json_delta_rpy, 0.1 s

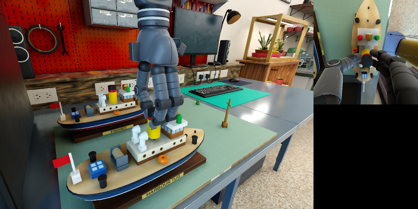R 582 -70 1025, -3 -1 -100, -99 -11 3, 19, tips 0 -21 177, 15 20 178, -15 21 178. Camera 300 76 1174, 82 -44 -36, -47 -88 3

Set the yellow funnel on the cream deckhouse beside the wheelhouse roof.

{"arm": {"position": {"x": 0.2, "y": -0.5, "z": -1.4}, "grip": 0.03}}
